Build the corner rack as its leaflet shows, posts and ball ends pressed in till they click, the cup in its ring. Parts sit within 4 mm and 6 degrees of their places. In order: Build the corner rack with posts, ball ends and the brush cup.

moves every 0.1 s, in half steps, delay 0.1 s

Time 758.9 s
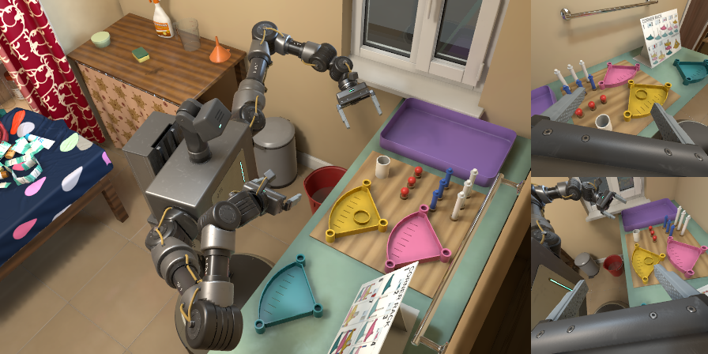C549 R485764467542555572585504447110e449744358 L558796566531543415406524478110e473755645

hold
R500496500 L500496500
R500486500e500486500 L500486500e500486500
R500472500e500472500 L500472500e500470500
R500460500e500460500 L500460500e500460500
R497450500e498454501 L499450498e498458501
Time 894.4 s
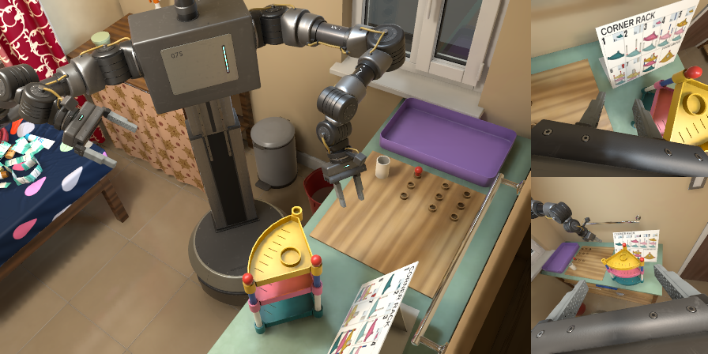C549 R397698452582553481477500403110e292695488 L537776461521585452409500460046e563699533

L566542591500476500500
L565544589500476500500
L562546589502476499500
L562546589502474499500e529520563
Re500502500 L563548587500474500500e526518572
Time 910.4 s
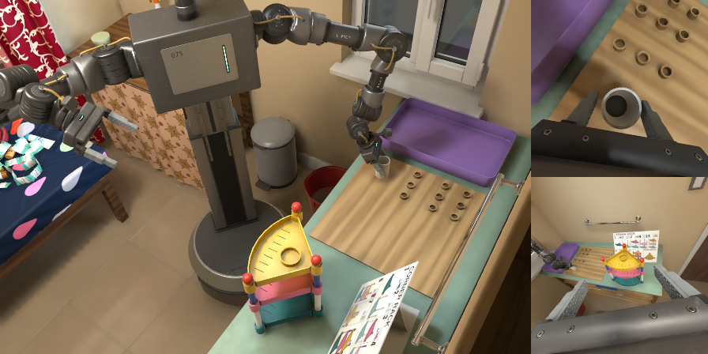C549 R397698452583553481477500403110e292695489 L580851560550585485471500404068e577734589

R500500500 L502500499500500500460
L502500499500500500460
L500498500500500500460
L498498501500500500460
L500500500502500499460
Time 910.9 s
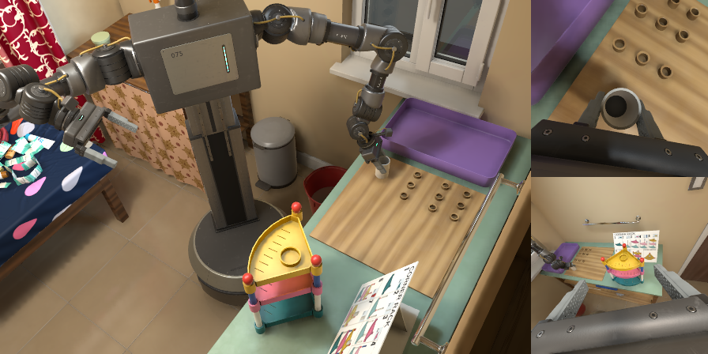C549 R397698452583553481477500403110e292695489 L580851560550585485471500404049e578734589

L500500500502500499490
L500500500500500500490
L500500500500498500490
hold
hold
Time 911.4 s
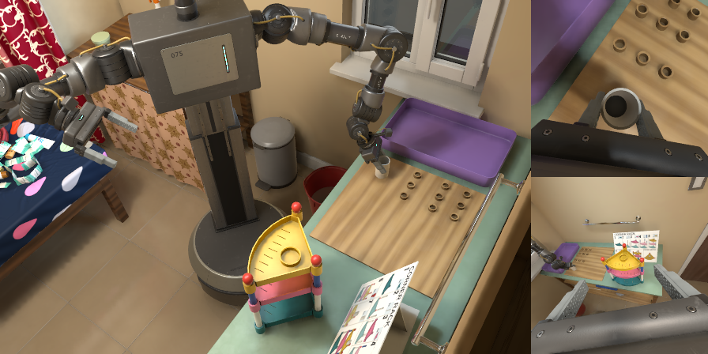C549 R397698452583553481477500403110e292695489 L580851560550585486471501404048e577734589

hold
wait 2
L500478500500502500500
L498456497
L493432483498506501500
L484420467497510500500
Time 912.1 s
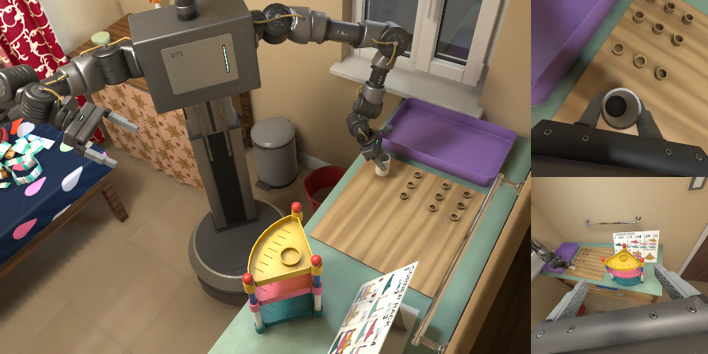C549 R397698452583553481477500403110e292695489 L579845559550585485470501404048e578731591

L474416445499514498500
L464422428500516500500
L461432415500518500500e502488454
L456436409502520499500
L455440407502520499500
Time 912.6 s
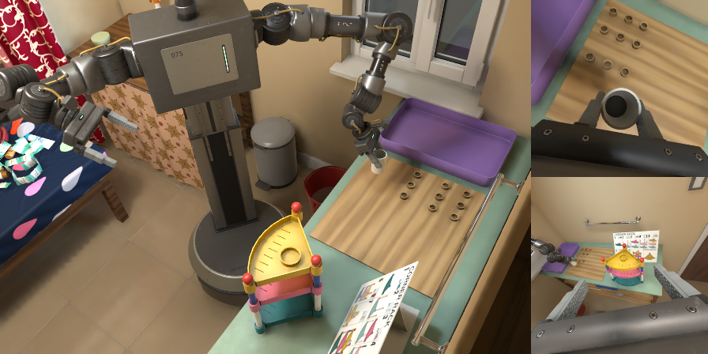C549 R397698452583553480477500403110e292695489 L571826543547585477457499410048e580723592

L454442406502522499500
L452446407500524500500
L448446407500524500500
L446446406500524500500
L446446406500526500500e477468404
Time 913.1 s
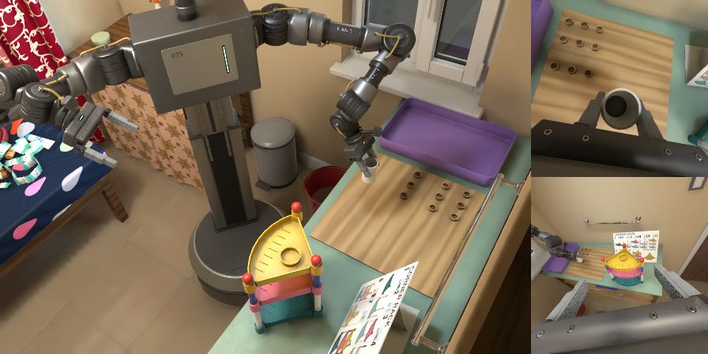C549 R397698452583553480477500403110e292695489 L559811519541585468439499421048e579722570

L445448407502528499500e477452404
L444446410500528500500e471442413
L441446412500528500500e472450425
L439444413500528500500e470458436
L441444415500528500500e471464445
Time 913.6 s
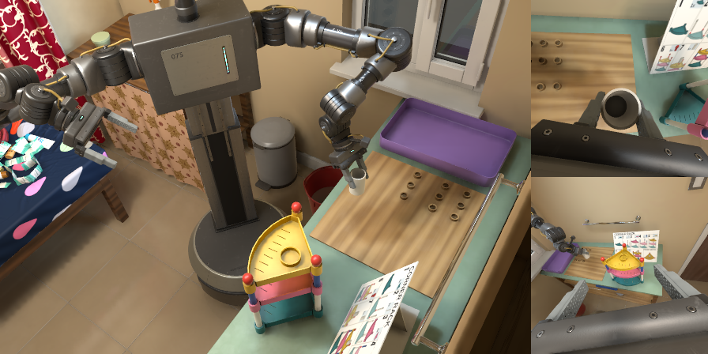C549 R397698451583553481477500403110e292695488 L544797495533585459422500438048e572711547

L441448415498528501500e473466451
L438446414498528501500
L438444414498528501500
L436446418500526500500
L433446418500526500500
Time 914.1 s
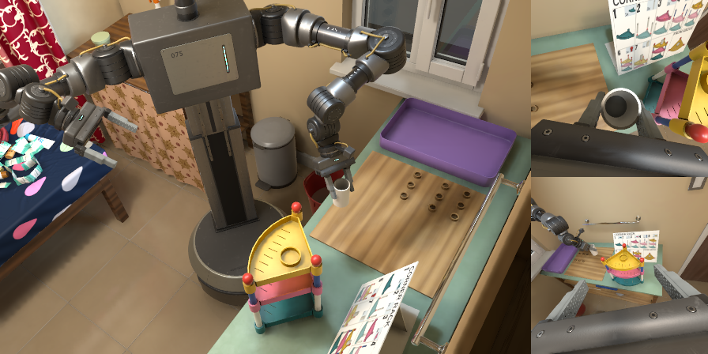C549 R397698452583553481477500403110e292695489 L528783473521585452409500459048e564702534

L431448419500526500500
L430450417498526501500
L428456418498524501500e448474451
L427462417498522501500
L423474414498522501500
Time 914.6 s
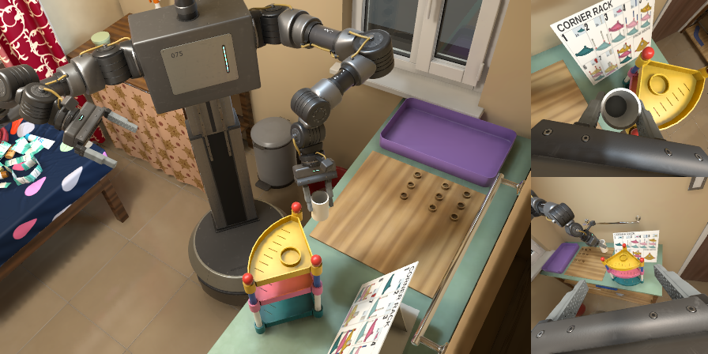C549 R397698452583553480477500403110e292695489 L510771451510585449402500480048e553695521

L422488416500520500500
L424510419500518500500
L429532423498516501500
L450550442498512501500
L473554465
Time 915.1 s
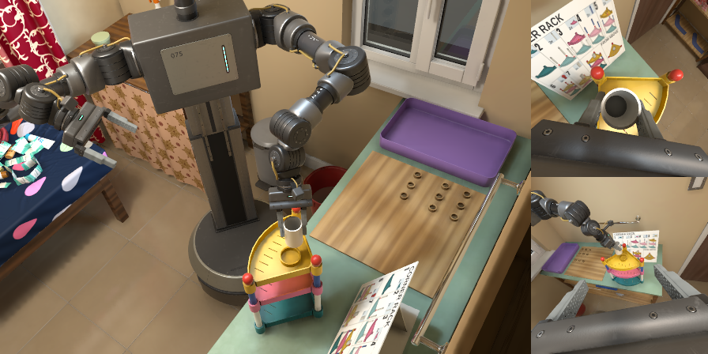C549 R397698452583553480477500403110e292695489 L491772430501585448400499497048e536696507

L491542487497504500500
L499526498
L502512503500500500500
hold
hold
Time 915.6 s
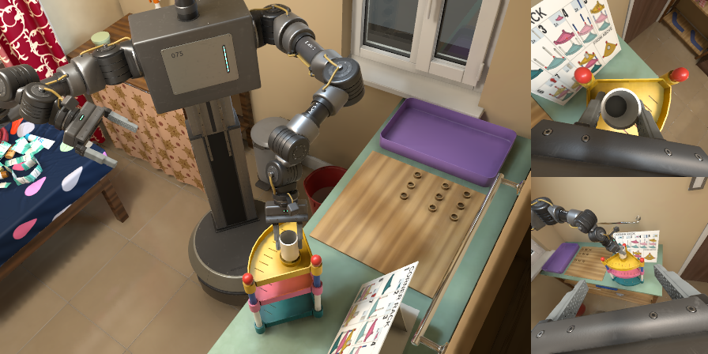C549 R397698452583553481477500403110e292695489 L489780427500585447400499499048e531703505

hold
hold
L500504500
L500510500
L501518502
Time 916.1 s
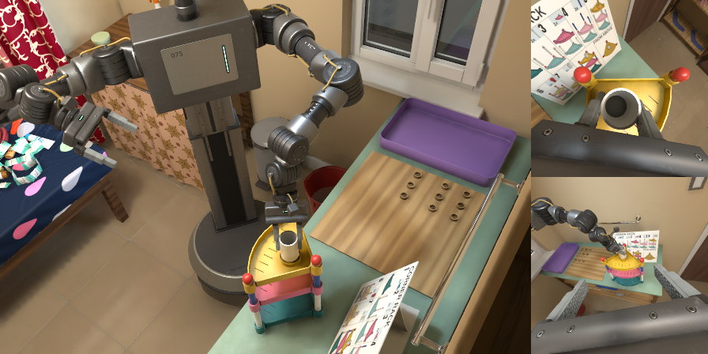C549 R397698452583553481477500403110e292695489 L489781427500585448400499499048e531703504

L501522502
L500522500
L500516500
L500512500
L501508502
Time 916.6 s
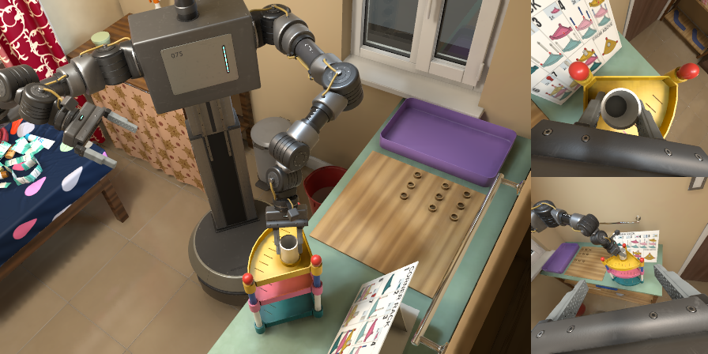C549 R397698452583553481477500403110e292695489 L489786427500585448400499499048e531707504

hold
L500504500
L500504500
hold
L500504500500500500500
L500500500
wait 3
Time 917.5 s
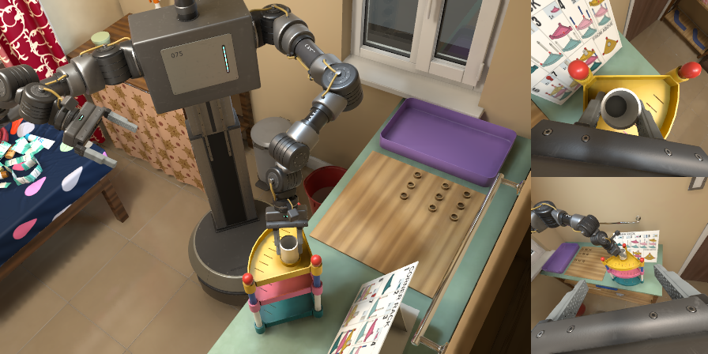C549 R397698452583553481477500403110e292695489 L489786427500585448400500499048e531707504

L502500499500500500520
hold
hold
hold
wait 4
L500482503
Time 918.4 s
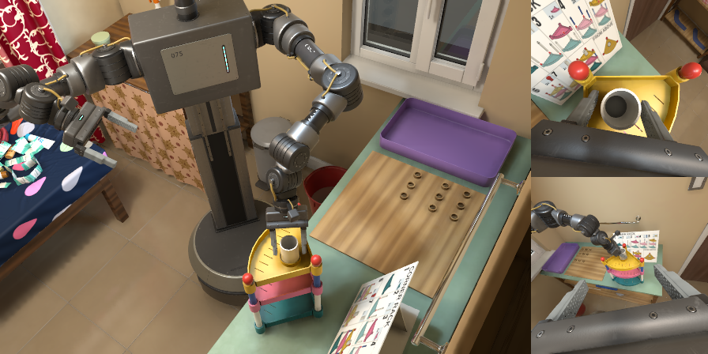C549 R397698452583553481477500403110e292695489 L489786427500585448400500499068e531707504

L501464504
L508440511500498500500
L519430523500494500500
L539432539500488500500
L558448555500484500500
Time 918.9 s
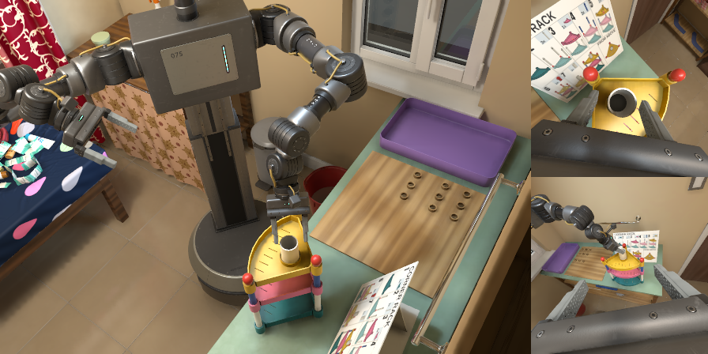C549 R397698452583553481477500403110e292695489 L491774431502585447400500496068e534700506

L573470566500482500500
L580488569502482499500
L582506569502480499500e558492548
L580516569500478500500
L577522568500480500500
